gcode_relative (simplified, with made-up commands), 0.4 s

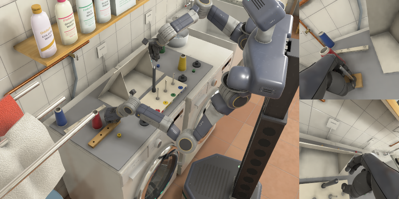R 534 -56 278, -1 0 -100, 70 -71 -1, 32, tips 15 24 125, 24 70 126, 6 71 126, -10 40 66, -21 39 60. L 640 247 45, 7 -20 -98, -99 -12 -5, 7, tips 16 -31 124, 15 -63 125, 6 -43 74, -10 -41 66, -21 -39 59. Base. Camera 68 1162 1229, 27 -66 -70, -93 -38 0

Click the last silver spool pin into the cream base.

T1 G91 G1 X-19.7 Y-31.3 Z-36.2 A0.4 B-0.1 C7.0 S31.7
T2 G91 G1 X-0.4 Y-0.6 Z-1.3 A0.0 B0.0 C0.0 S0.3
T2 M100 (thumb) -1.1 -3.6 -0.1
T2 M100 (index) 1.3 4.4 0.1
